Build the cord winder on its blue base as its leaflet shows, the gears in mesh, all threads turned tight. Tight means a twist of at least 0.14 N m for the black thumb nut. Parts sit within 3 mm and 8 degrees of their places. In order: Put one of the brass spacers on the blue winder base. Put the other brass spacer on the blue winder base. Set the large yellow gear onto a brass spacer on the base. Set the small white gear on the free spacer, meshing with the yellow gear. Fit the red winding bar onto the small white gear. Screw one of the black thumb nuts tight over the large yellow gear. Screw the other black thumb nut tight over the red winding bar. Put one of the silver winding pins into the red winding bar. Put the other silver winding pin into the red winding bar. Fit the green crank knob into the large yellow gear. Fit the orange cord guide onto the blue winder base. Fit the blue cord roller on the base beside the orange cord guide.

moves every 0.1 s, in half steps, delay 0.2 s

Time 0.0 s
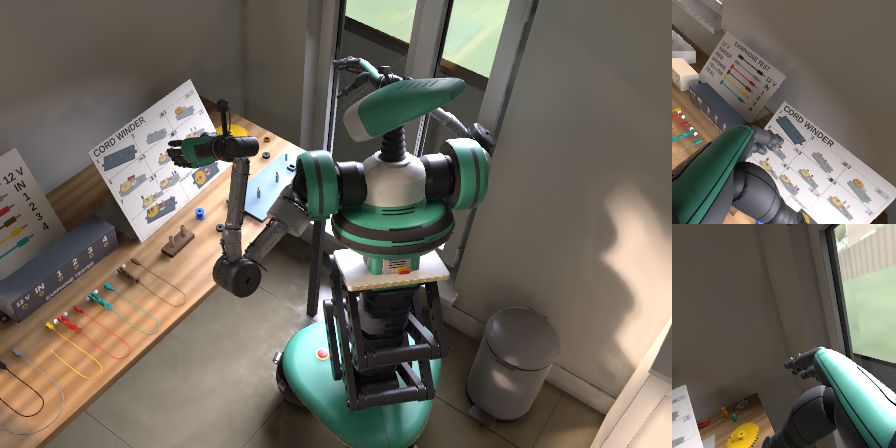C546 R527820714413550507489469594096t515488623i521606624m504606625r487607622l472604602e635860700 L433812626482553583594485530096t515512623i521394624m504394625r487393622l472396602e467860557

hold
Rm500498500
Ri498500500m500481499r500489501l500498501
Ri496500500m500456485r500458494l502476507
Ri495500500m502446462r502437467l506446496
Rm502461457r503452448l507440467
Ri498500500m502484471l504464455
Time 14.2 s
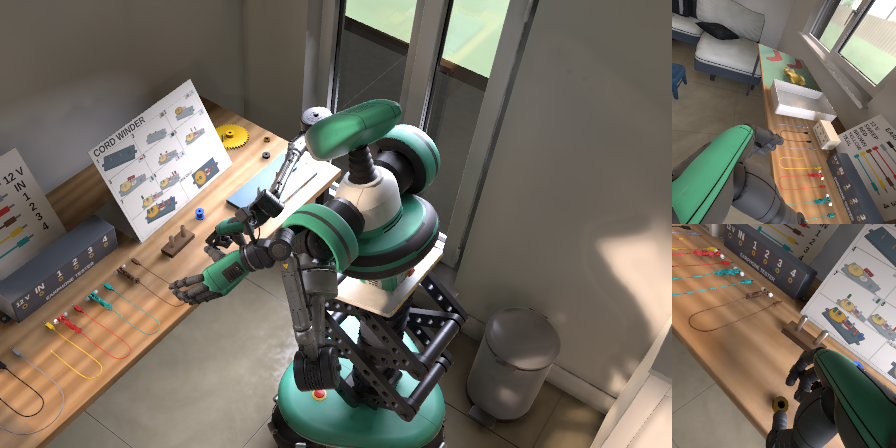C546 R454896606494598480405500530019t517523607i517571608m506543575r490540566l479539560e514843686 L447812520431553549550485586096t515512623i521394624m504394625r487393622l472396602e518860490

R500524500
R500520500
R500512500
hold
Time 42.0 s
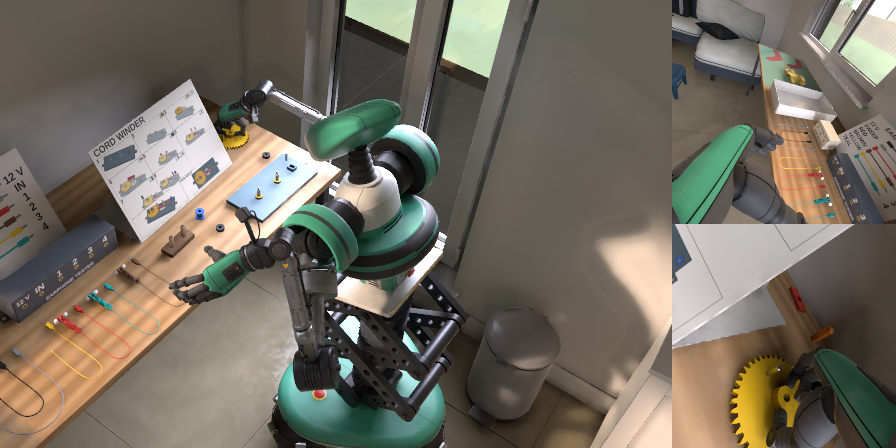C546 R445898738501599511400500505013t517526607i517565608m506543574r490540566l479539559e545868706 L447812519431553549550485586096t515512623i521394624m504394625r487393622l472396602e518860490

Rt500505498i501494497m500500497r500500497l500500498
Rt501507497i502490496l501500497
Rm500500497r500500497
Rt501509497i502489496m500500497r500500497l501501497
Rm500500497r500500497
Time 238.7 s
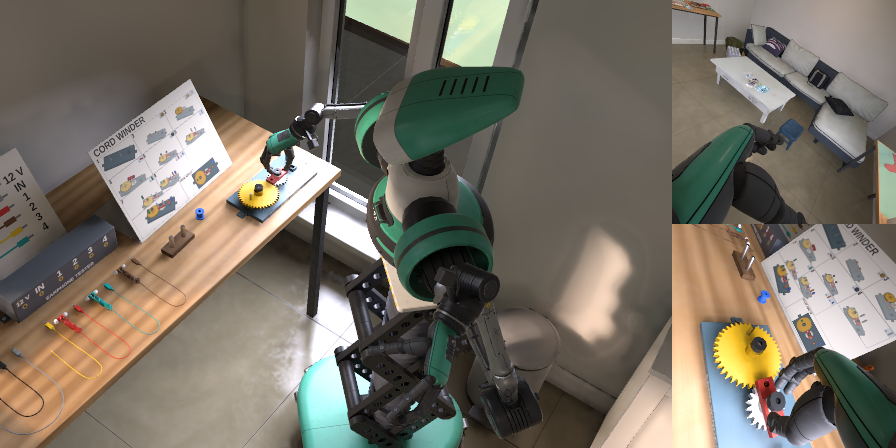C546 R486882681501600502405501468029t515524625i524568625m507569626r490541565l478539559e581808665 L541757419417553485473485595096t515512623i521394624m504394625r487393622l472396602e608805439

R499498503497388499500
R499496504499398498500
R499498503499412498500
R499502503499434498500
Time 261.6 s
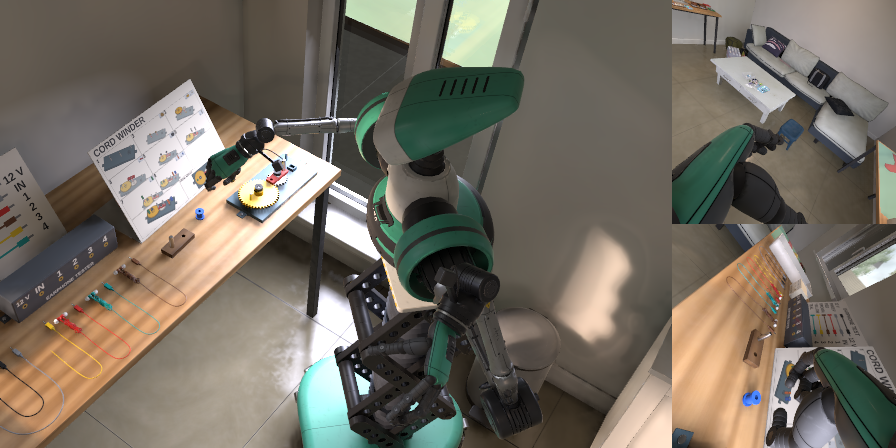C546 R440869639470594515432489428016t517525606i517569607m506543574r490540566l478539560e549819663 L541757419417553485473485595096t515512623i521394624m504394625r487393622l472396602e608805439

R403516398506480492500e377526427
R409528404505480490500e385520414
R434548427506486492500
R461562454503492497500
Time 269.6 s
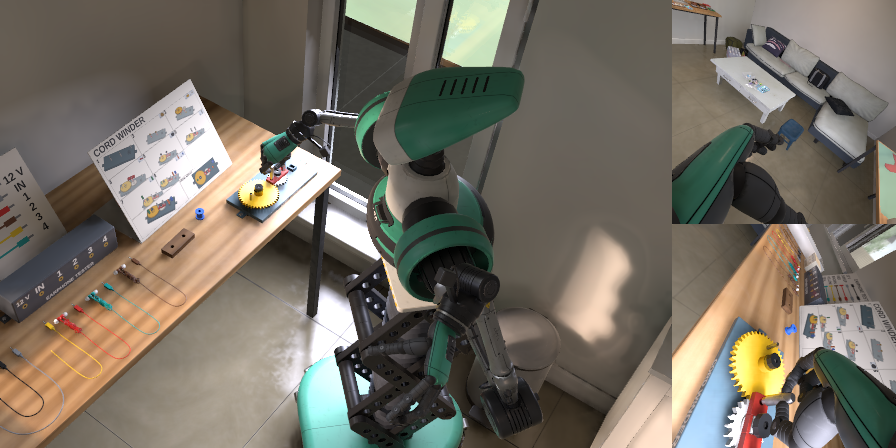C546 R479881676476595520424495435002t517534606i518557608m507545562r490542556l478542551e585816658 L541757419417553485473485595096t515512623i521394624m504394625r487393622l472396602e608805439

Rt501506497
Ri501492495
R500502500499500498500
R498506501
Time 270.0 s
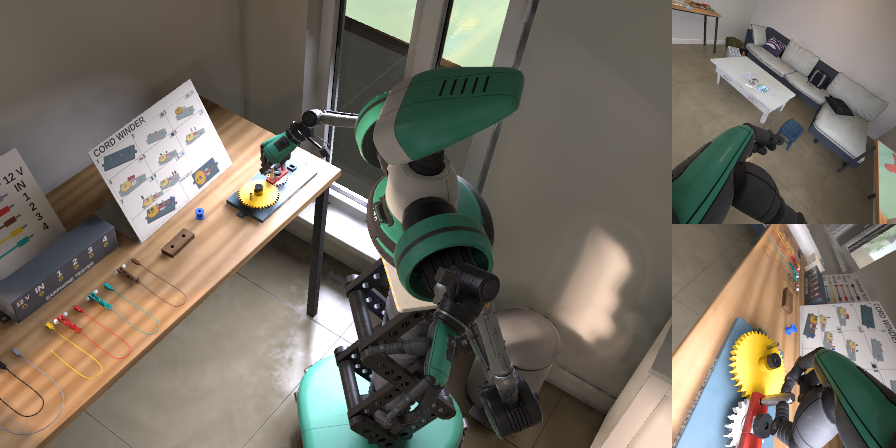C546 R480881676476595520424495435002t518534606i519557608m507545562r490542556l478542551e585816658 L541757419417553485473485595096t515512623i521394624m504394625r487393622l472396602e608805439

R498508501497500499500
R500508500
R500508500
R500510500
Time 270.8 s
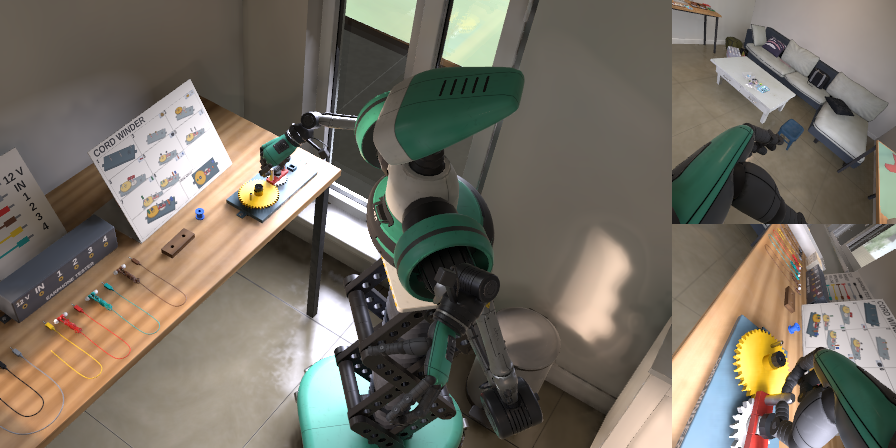C546 R479884676477596519424495435002t518534606i518557608m507545562r490542556l478542551e583817658 L541757419417553485473485595096t515512623i521394624m504394625r487393622l472396602e608805439

Rt500502499i500498499
Rt500499500i500501500
Rt500498500i500501500
Rt500497501i500501500
Rt500497501i500502500
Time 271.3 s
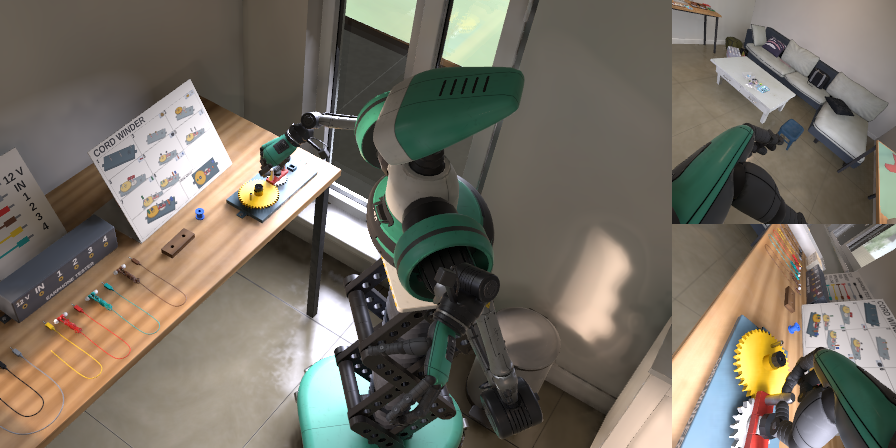C546 R479884676477596519424495435004t518533607i518559608m507545562r490542556l478542551e583817658 L541757419417553485473485595096t515512623i521394624m504394625r487393622l472396602e608805439

Rt500495500i499507499m500500502r500499501l500499501
Rt499492500i498511499m500499506r500497503l500500503
Rt499494500m500498507r500498506l500499504
Rt499497499i499505500m500499507l501497504
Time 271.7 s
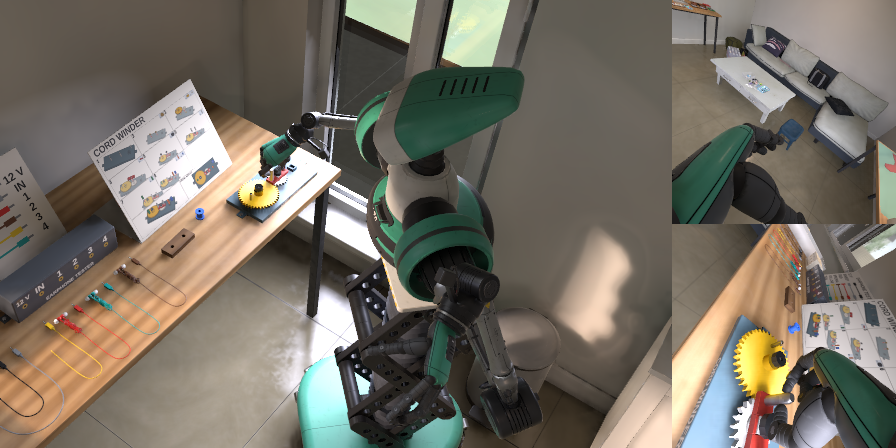C546 R479884676477596519424495435011t518528607i518564608m507544564r490542557l478542552e583817658 L541757419417553485473485595096t515512623i521394624m504394625r487393622l472396602e608805439

Rm500500506r500500503l501498504
Rr500500502l501499503
Rr500500502
Rr500500502l500500502
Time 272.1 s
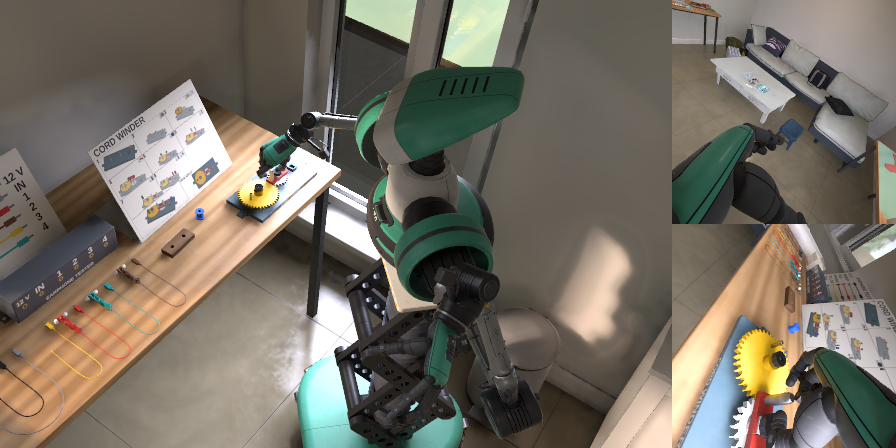C546 R479884676477596519424495435019t516523606i517571608m507543573r490540562l479539557e583817658 L541757419417553485473485595096t515512623i521394624m504394625r487393622l472396602e608805439

R500498500r500500502
R500488500r500500502e504490507
R500478500
R500466500
R500456500
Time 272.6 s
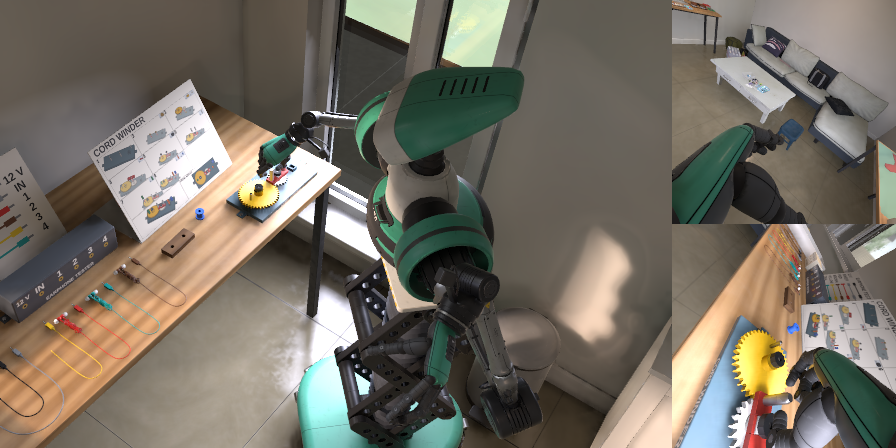C546 R479882676477596519424495435019t516523606i517571608m507543574r490540566l479539560e584816659 L541757419417553485473485595096t515512623i521394624m504394625r487393622l472396602e608805439

R500438500500502500500
R502422499499506503500
R504410501497520505500e528500482
R509410501494536506500e535512467
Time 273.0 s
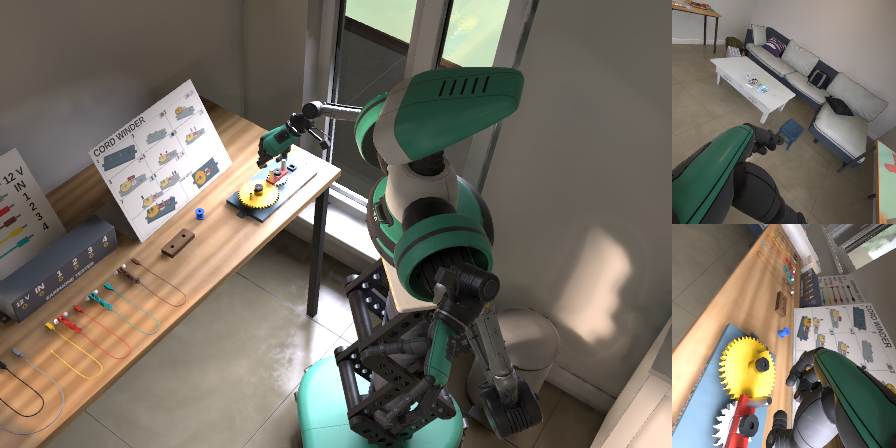C546 R480868676477595519422493437019t516523606i517571608m507543574r490540566l479539560e587812660 L541757419417553485473485595096t515512623i521394624m504394625r487393622l472396602e608805439

R513432500491550509500
R515460499489556512500
R515476499488558515500
R513478500488556515500
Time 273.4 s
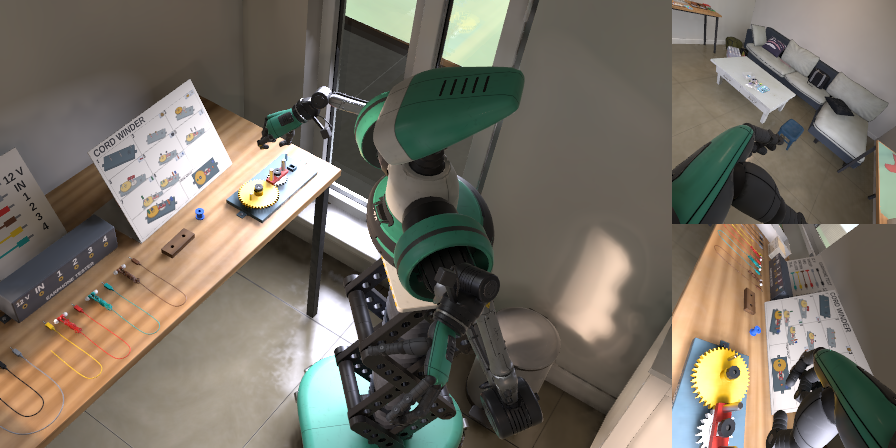C546 R482857676478595521408486463019t516523606i517571608m507543574r490540566l479539560e594815653 L541757419417553485473485595096t515512623i521394624m504394625r487393622l472396602e608805439

R513480500490556514500
R515482499489556512500
R513488500489550512500e500542437
R510496499493540511500e498530450
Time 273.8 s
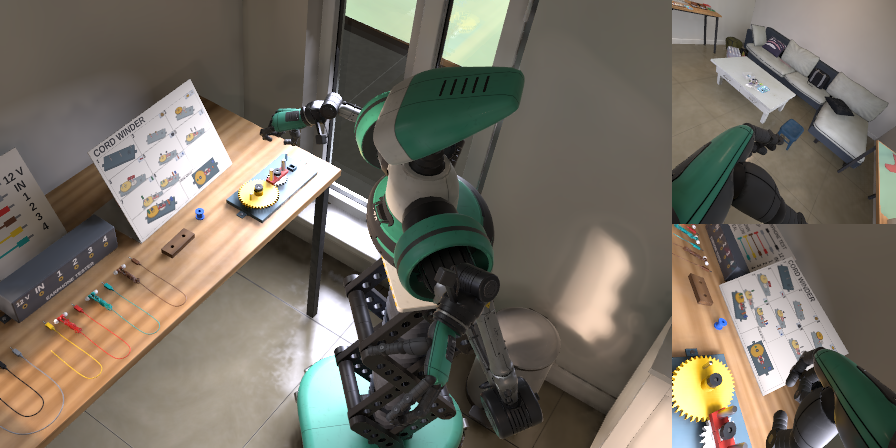C546 R485852676477595522403475508019t516523606i517571608m507543574r490540566l479539560e598823640 L541757419417553485473485595096t515512623i521394624m504394625r487393622l472396602e608805439

R506508500496526506500e500516468
R504516499497514503500e503506484
R500514500e503500495
R500508500500502500500e502500499
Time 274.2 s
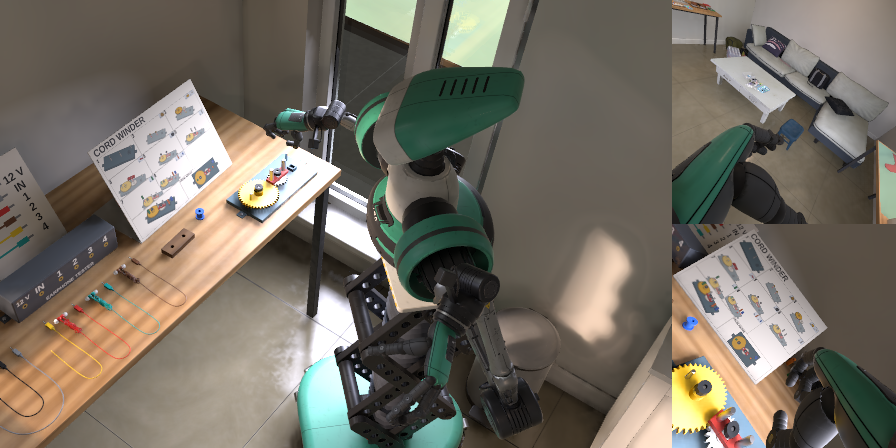C546 R486853676477595523407472524019t516523606i517571608m507543574r490540566l479539560e599827633 L541757418417553485473485595096t515512623i521394624m504394625r487393622l472396602e608805439

hold
hold
hold
B500498501
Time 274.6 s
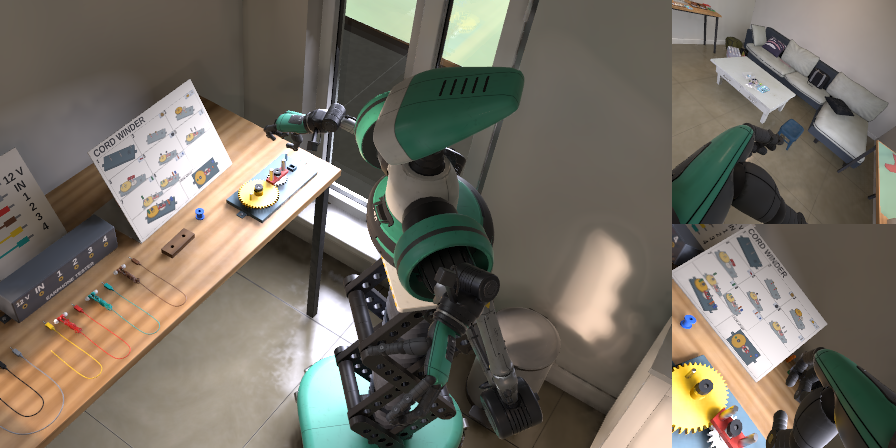C546 R486854676477595523407472525019t516523606i517571608m507543574r490540566l479539560e599827632 L541757419417553485473485595096t515512623i521394624m504394625r487393622l472396602e608805439

B501492502
B502482504
B503472507
B503463510
B504455512
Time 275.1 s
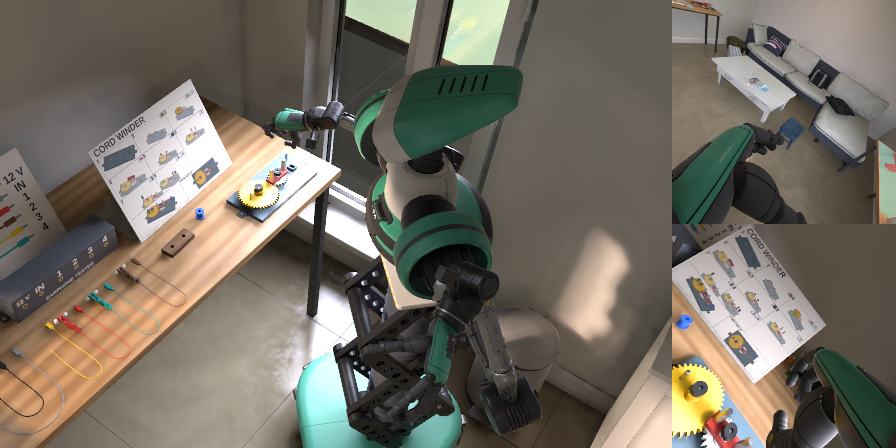C546 R483853680477594523407471524019t516523606i517571608m507543574r490540566l479539560e596827639 L541757423417553484472484595096t515512623i521394624m504394625r487393622l472396602e607805445

B505449513
B506444514
R498500501 B506441515
B506440516
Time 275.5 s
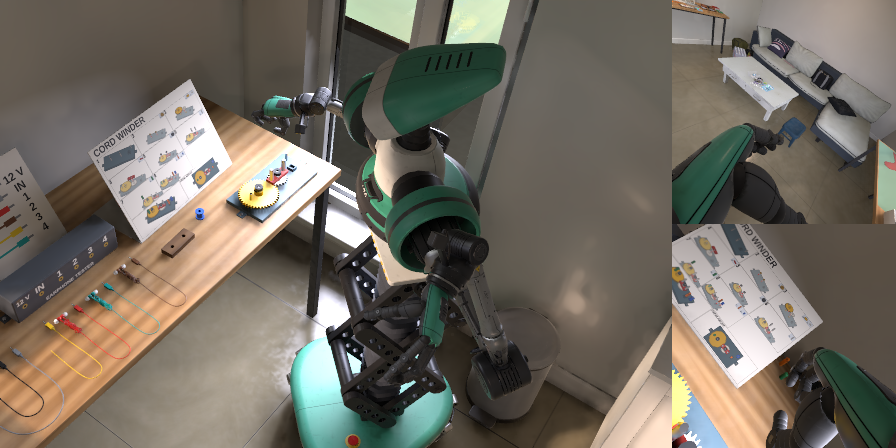C546 R472854697476595522406472520019t516523606i517571608m507543574r490540566l479539560e587827659 L540757442417553481469485594096t515512623i521394624m504394625r487393622l472396602e605805465

B506441516
B506444515
B506448513
B505454511
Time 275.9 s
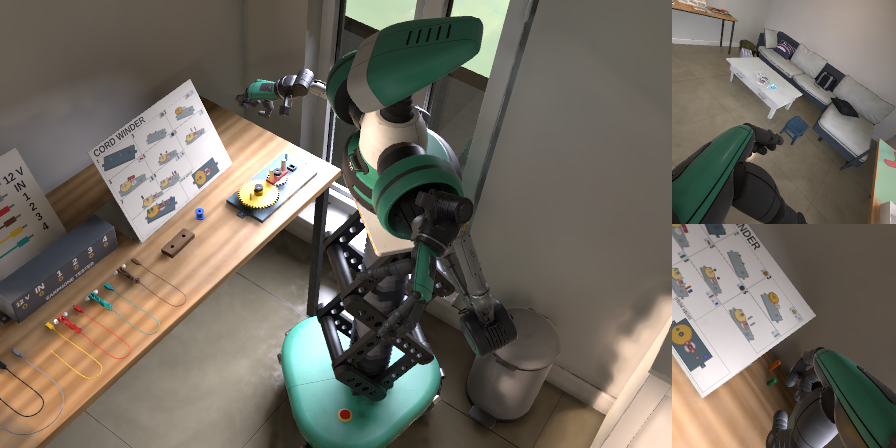C546 R459854716475595521405472516019t516523606i517571608m507543574r490540566l479539560e576827682 L538756464418553477465485592096t515512623i521394624m504394625r487393622l472396602e602805490

B504461510
B503471508
B502480505
hold
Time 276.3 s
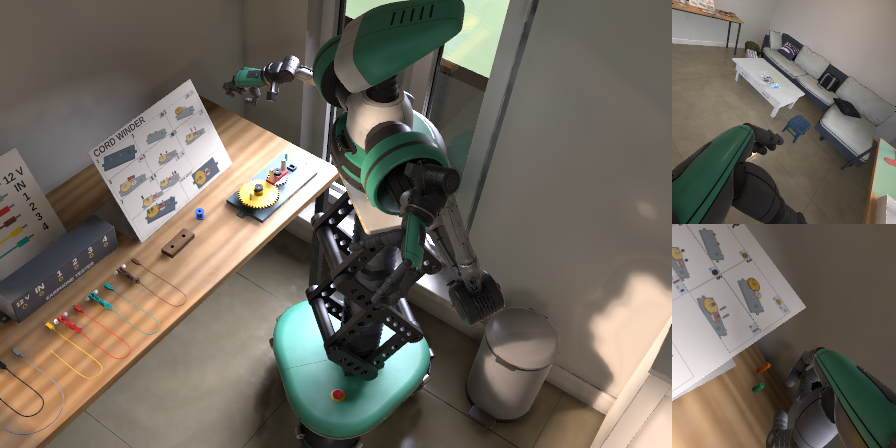C546 R449855728475595520405472514019t516523606i517571608m507543574r490540566l479539560e567827697 L535756479419553475462485591096t515512623i521394624m504394625r487393622l472396602e599805506

hold
hold
hold
hold
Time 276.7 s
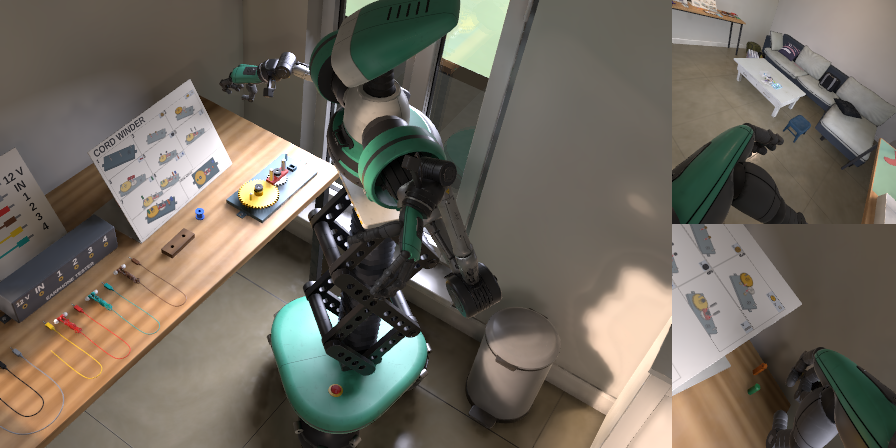C546 R449854729475595520405472513019t516523606i517571608m507543574r490540566l479539560e566827700 L535757480419553475462485591096t515512623i521394624m504394625r487393622l472396602e599805508

hold
R498490502
R496478503502498500500
R478472513505488497500
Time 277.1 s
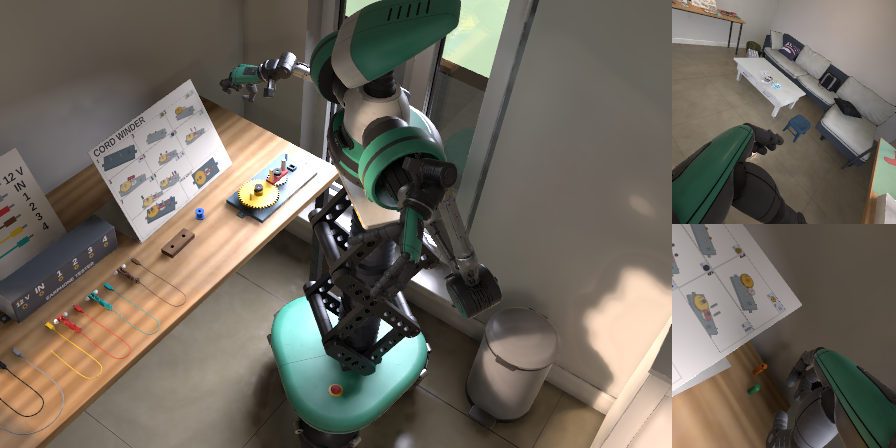C546 R448853729475595520405472513019t516523606i517571608m507543574r490540566l479539560e566827700 L535756481419553475462485591096t515512623i521394624m504394625r487393622l472396602e599805508

R455480530509476492500
R431502551511464485500
R415524564513456483500
R405536566514452481500e394444601
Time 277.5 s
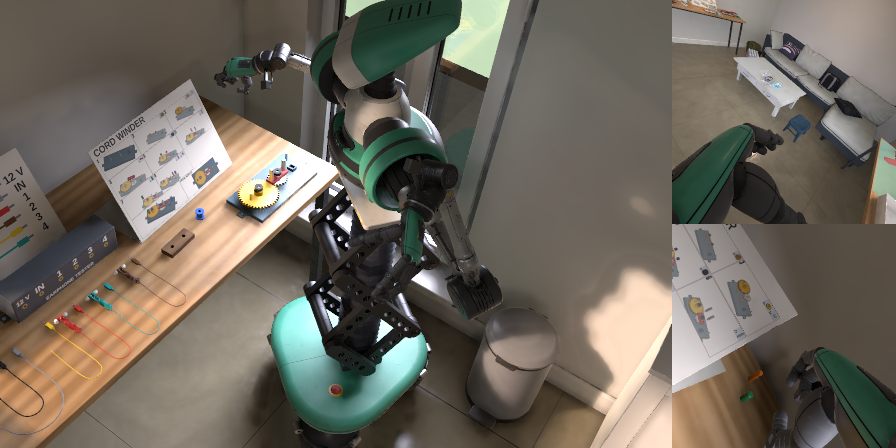C546 R439851736477595522403478494019t516523606i517571608m507543574r490540566l479539560e559822713 L535757480419553475462485591096t515512623i521394624m504394625r487393622l472396602e599805508

R405540564514452479500e380446584
R415558554512456479500
R431582545511464482500
R457604529507476486500
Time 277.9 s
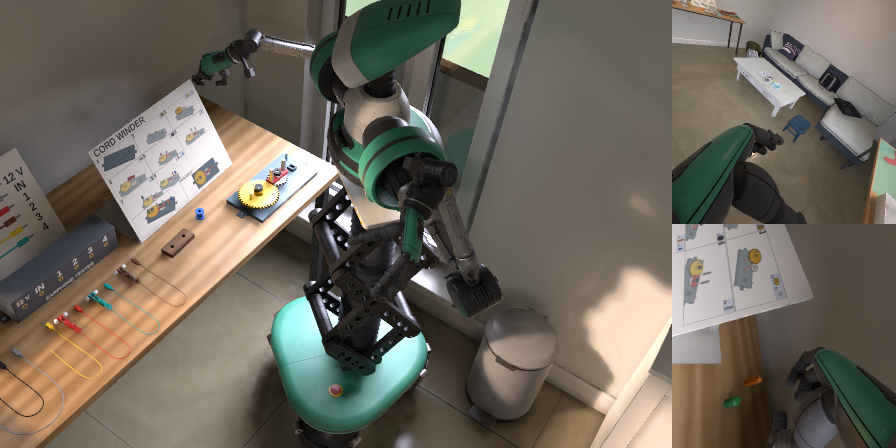C546 R423859747483596524407492465019t516523606i517571608m507543574r490540566l479539560e535811730 L535757480419553475462485591096t515512623i521394624m504394625r487393622l472396602e599805508

R477614517505488493500
R493606504
R500588498
R501562496
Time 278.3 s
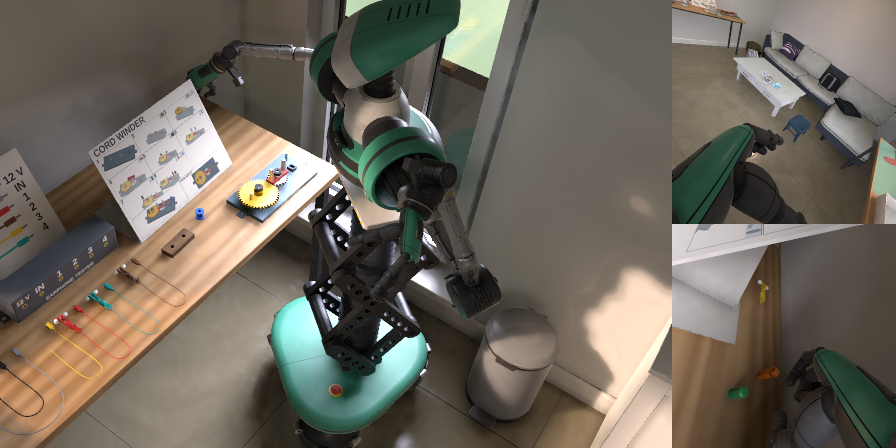C546 R416879752487596526411500454019t516523606i517571608m507543574r490540566l479539560e521813730 L535757480419553475462485591096t515512623i521394624m504394625r487393622l472396602e599805508

R501540496500500500500
R500518498
hold
hold
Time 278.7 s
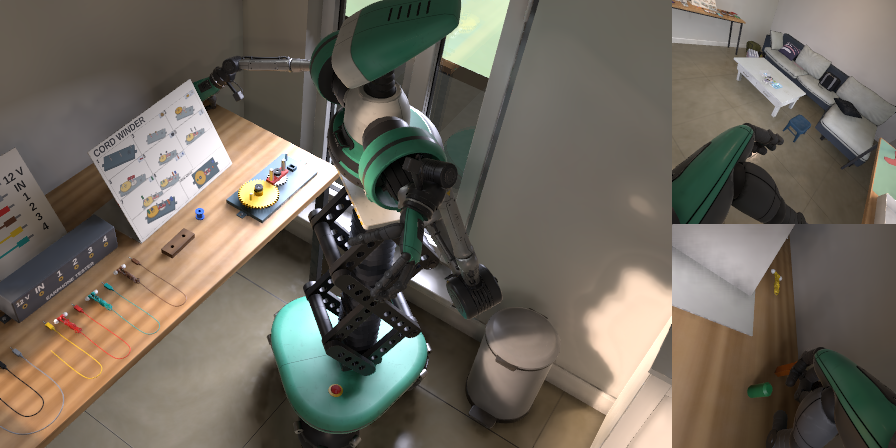C546 R417888752487596526411500454019t516523606i517571608m507543574r490540566l479539560e519817727 L535757480419553475462485591096t515512623i521394624m504394625r487393622l472396602e599805508

hold
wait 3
R500502492
R501506484
R500512482
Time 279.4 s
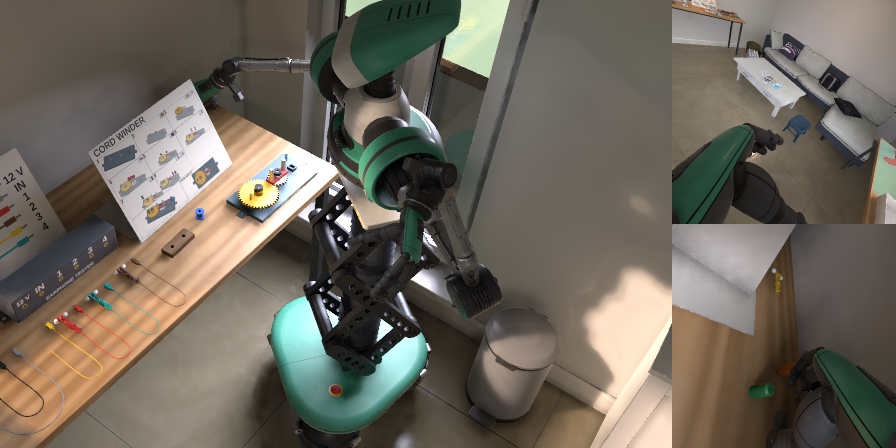C546 R417889751487596526411500454019t516523606i517571608m507543574r490540566l479539560e519817727 L535757480419553475462485591096t515512623i521394624m504394625r487393622l472396602e599805508

R501518484
R500522490
R499524496
R498520500
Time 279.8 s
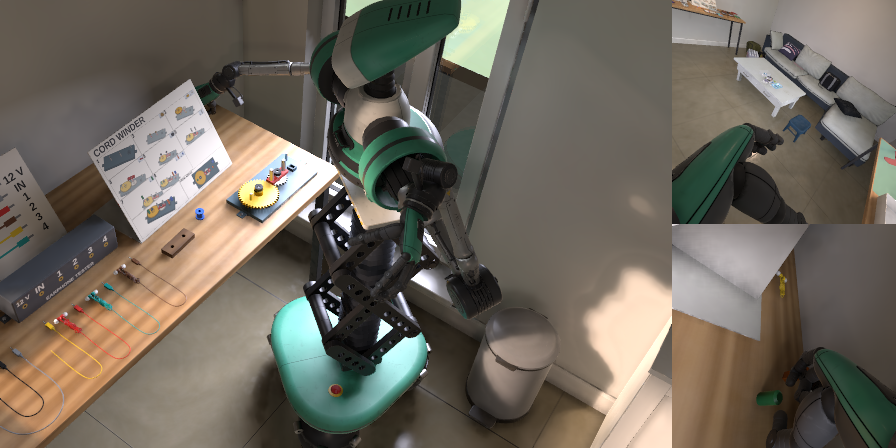C546 R417892748487596526411500454019t516523606i517571608m507543574r490540566l479539560e520818725 L535757480419553475462485591096t515512623i521394624m504394625r487393622l472396602e599805508

R500518500
hold
hold
R500500500
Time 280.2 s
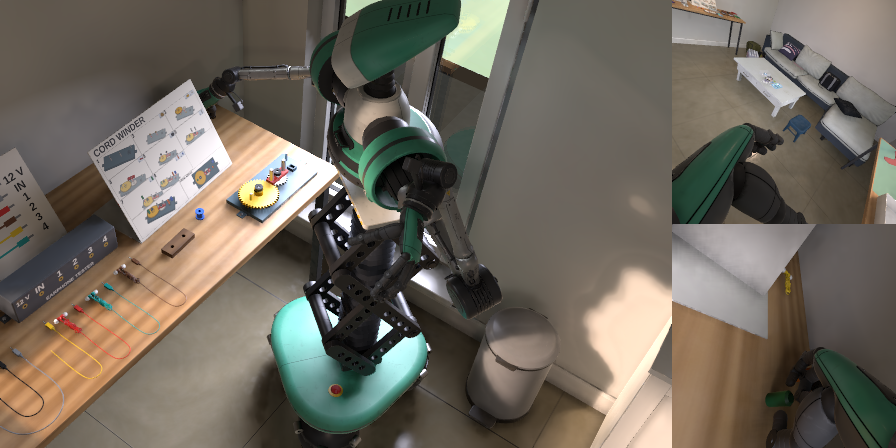C546 R417895748487596526411500454019t516523606i517571608m507543574r490540566l479539560e518820724 L535757480419553475462485591096t515512623i521394624m504394625r487393622l472396602e599805508

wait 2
Rt501505500i501495500
hold
Ri501495500
Ri500495500
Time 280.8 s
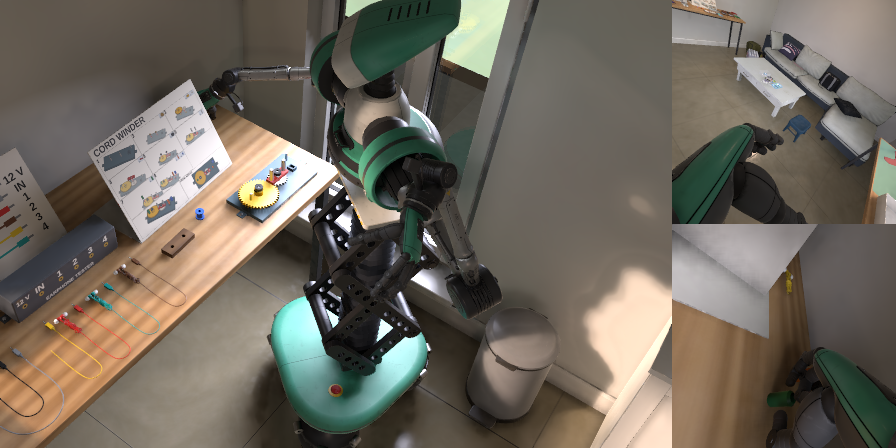C546 R417896748486596526411500454015t517526606i517568608m507543574r490540566l479539560e518820724 L535757480419553475462485591096t515512623i521394624m504394625r487393622l472396602e599805508

Rt500501500i500495500
Rt500502500i500495500
Rt500503500i501495500
Rt500504500i500495500
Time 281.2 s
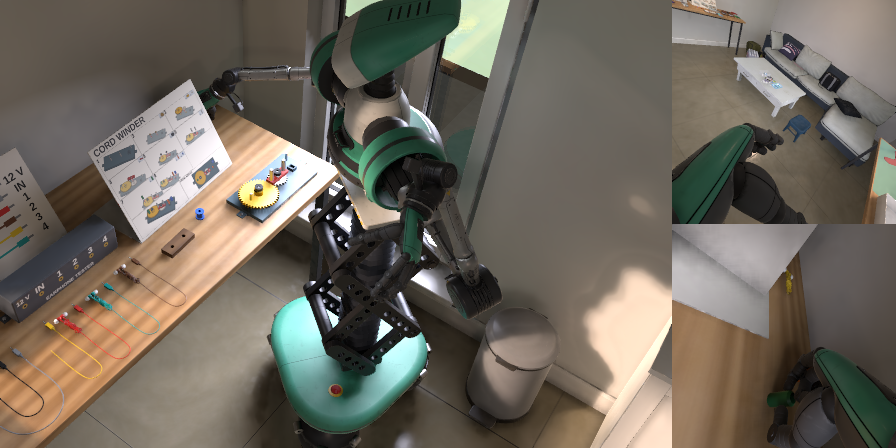C546 R417895748486596526411500454009t517529606i518562608m507543574r490540566l479539560e518820724 L535757480419553475462485591096t515512623i521394624m504394625r487393622l472396602e599805508

Rt500501499i500499499
Rt501504498i501496497m500500498r500501498l500500498
Rt501507496i502493495m500500497r500500497l501500497
Rt501508497i502492496m500500497r500500497
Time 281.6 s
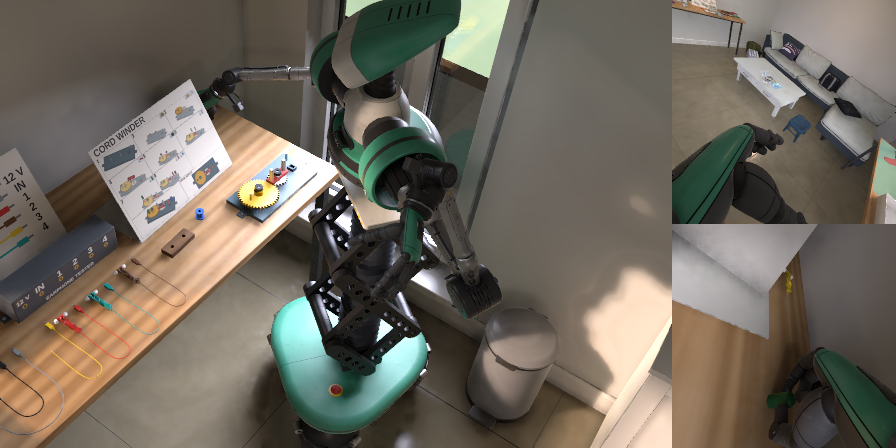C546 R417895748486596526411500454006t517530606i518559608m507543574r490540566l479539560e518820724 L535757480419553475462485591096t515512623i521394624m504394625r487393622l472396602e599805508

Rt501509496i502489495m500500497r500500497l501501497
Rt500505498i501492497m500500497r500500497
Rt500503499i500494498m500500497r500500497l500500498
Rt500503498m500500497r500500497l500500498
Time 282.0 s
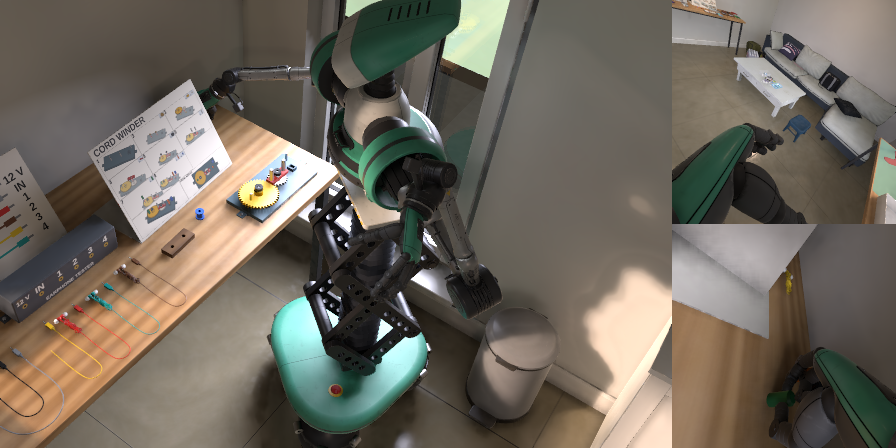C546 R417895748486596526411500454005t518532607i519560608m507543569r490540561l479540555e518820724 L535757480419553475462485591096t515512623i521394624m504394625r487393622l472396602e599805508

Rm500500497l500500498
Rm500500497r500501498l500501498
hold
R500498502i501494497m500501498r500501499l500501499
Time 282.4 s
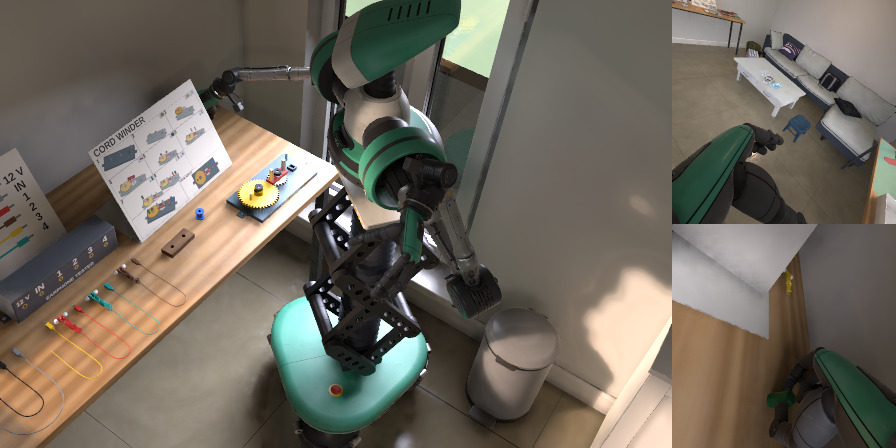C546 R417895748486596526411500454005t518532607i518560609m507543566r490540559l479540553e518820724 L535757480419553475462485591096t515512623i521394624m504394625r487393622l472396602e599805508

R500492502r499501499l500501499
R500484500t500504498m500501499r499501499
R504474499500498500500i501493496r500501499
R510468500498496502500r500501499
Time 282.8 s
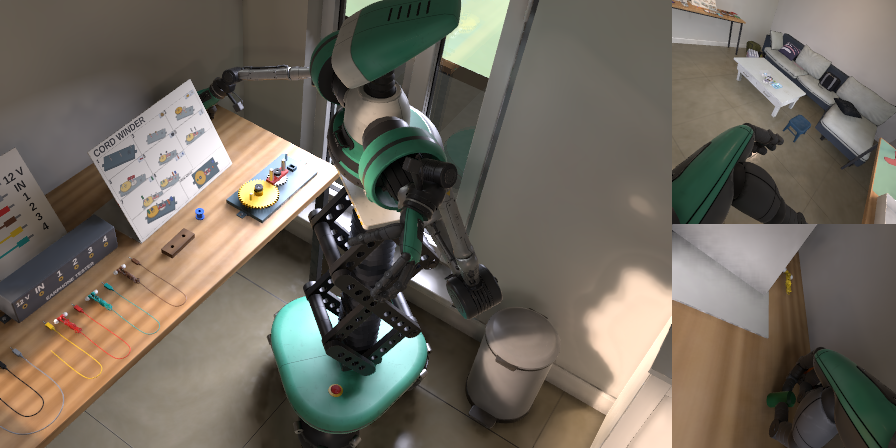C546 R417894748487596526411500454005t518532607i518560609m507545563r490542557l478542552e519819725 L535757480419553475462485591096t515512623i521394624m504394625r487393622l472396602e599805508

R535462499495490505500t500504497r500501499
R560456494492482510500
R587448484492470512500t500505497i501492496
R600444469493460516500t501506496i502491495
